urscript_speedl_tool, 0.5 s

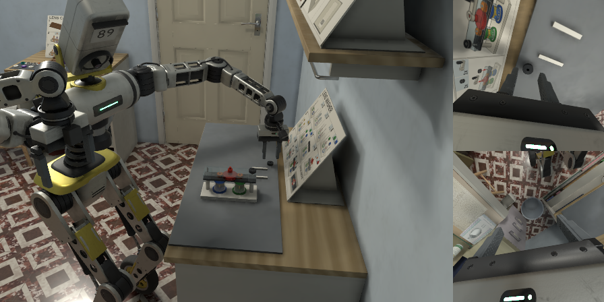R -343 459 710, 0 100 0, 49 0 87, 110. L 185 726 1242, 0 100 0, -100 0 -5, 41. Base. Camera 1539, 1 50 87, 100 -2 0

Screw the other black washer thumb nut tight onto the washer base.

speedl(in_tool([0.000, 0.000, 0.000, 0.00, 0.00, 0.00]), a=5) # right
rq_move(0) # right
speedl(in_tool([-0.001, -0.004, 0.021, 0.00, 0.00, -0.34]), a=5) # left
rq_move(159) # left
set_base([0.000, 0.000, 0.000])
